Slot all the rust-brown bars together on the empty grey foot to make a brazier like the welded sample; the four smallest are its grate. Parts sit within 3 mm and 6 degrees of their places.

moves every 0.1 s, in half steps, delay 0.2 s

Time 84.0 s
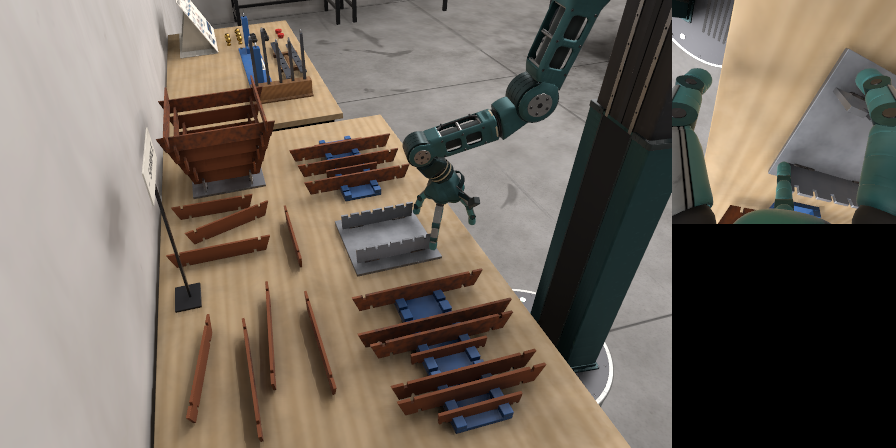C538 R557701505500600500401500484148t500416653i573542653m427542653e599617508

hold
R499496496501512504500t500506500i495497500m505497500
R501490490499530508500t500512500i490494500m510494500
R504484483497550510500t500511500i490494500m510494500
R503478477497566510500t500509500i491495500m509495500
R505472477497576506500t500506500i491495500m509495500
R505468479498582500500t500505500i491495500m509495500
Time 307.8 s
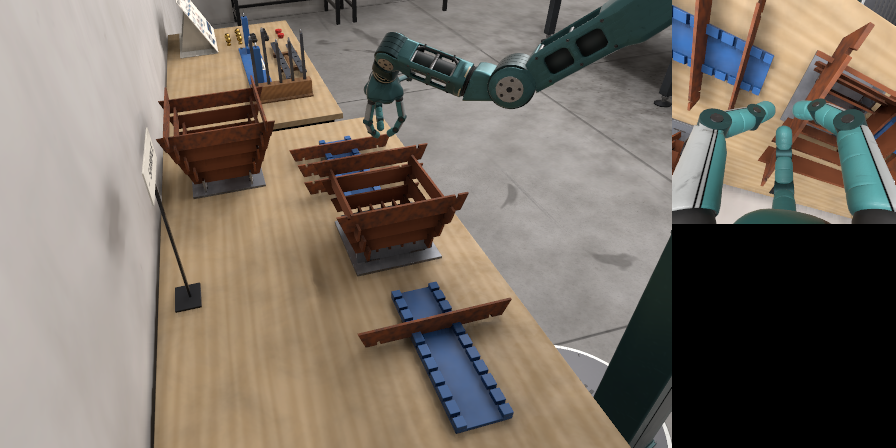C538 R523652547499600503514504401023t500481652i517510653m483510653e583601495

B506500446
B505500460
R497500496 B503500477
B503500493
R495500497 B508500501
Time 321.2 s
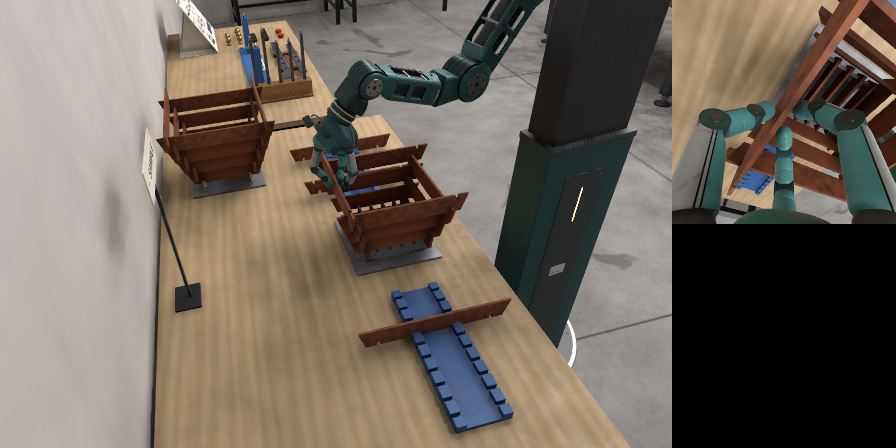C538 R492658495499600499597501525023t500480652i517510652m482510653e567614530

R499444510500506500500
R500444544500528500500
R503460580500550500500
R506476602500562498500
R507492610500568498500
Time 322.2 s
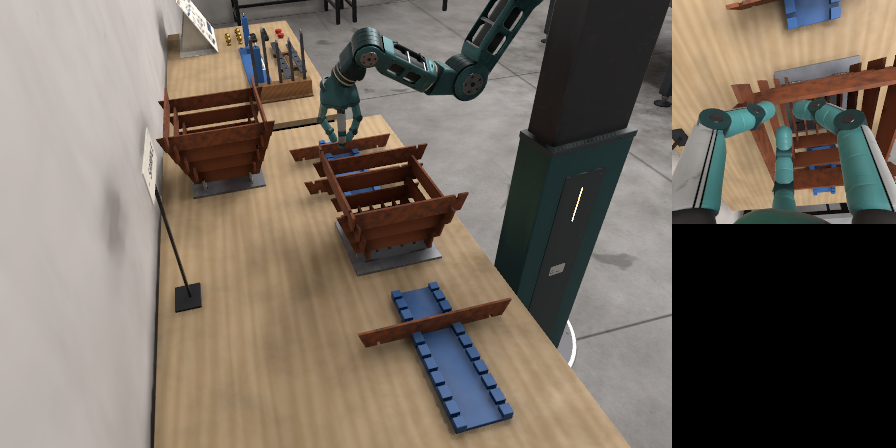C538 R495650531499600499586500450023t500480652i517510652m482510653e568617539

R524584584502556498500
R525588575502552500500
R526588569502550500500
R524584559500544500500
R519572546500534500500
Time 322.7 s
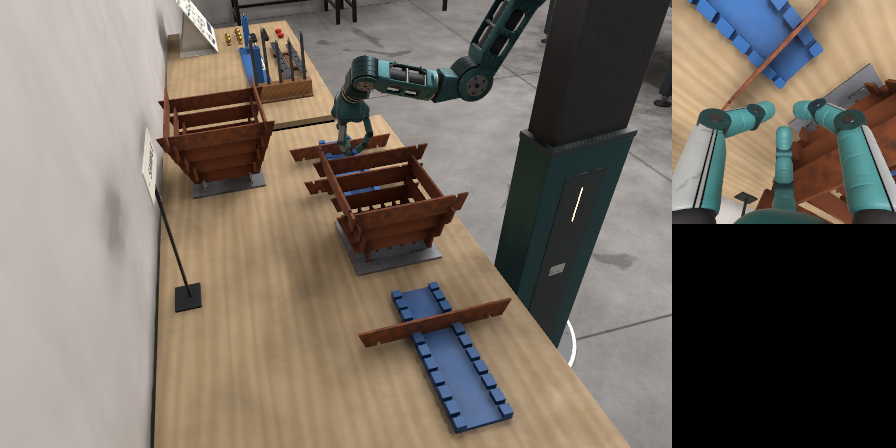C538 R502671554500600500548500412023t500480652i517510652m482510653e575621547

R512560531502522500500
R506546515502512500500
R503524504
hold
hold
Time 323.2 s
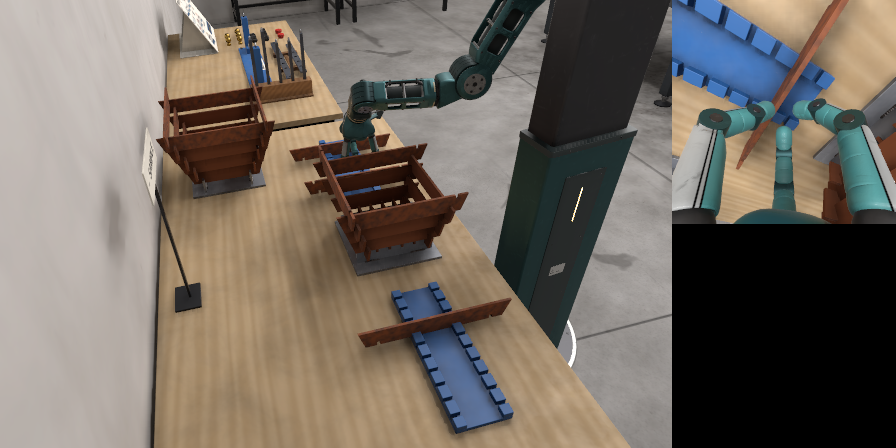C538 R505688563500600500525500403023t500480652i517510652m482510653e575622550

R500500500
hold
hold
R500506500
R500514500
R500518500
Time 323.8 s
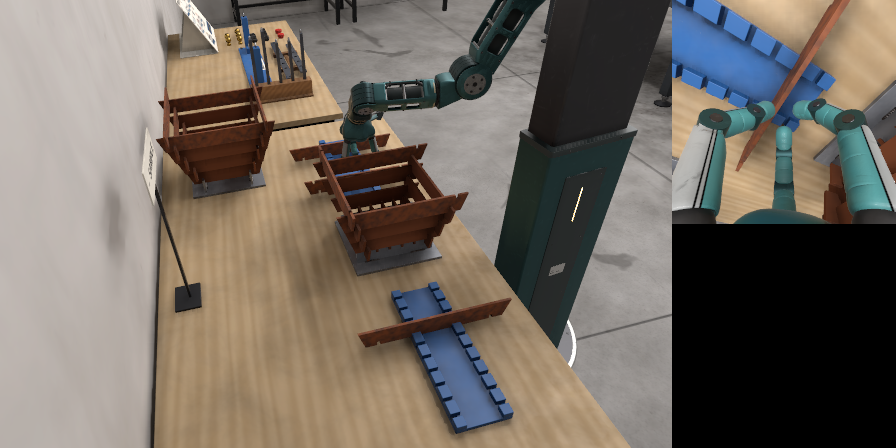C538 R505689563500600500526500403023t500480652i517510652m482510653e575622550

R500520500498500500500
R500524500
R500526500
R500524500
R500520500t500502500i498499500m503498500
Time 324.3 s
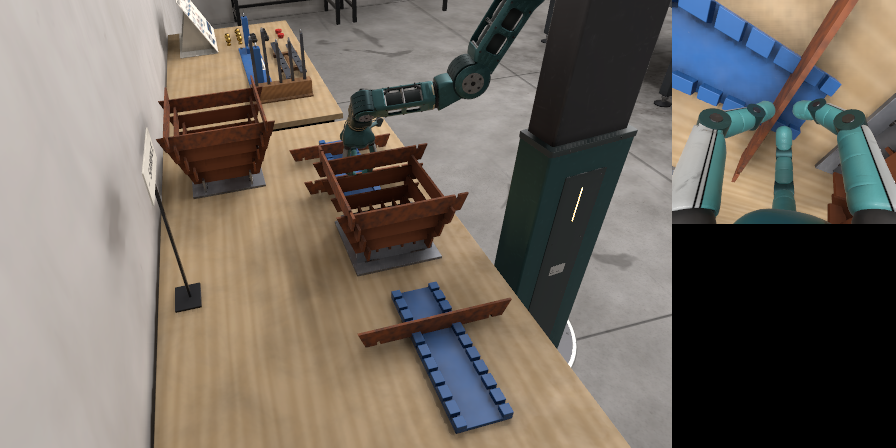C538 R505695563500600500526500403023t500480652i517510652m482510653e574621550

R500514500t500504500i496497500m505497500
R500506500t500504500
Rt500504500i495497500m505497500
Rt500505500i495497500m505497500
Rt500499500i495497500m505497500
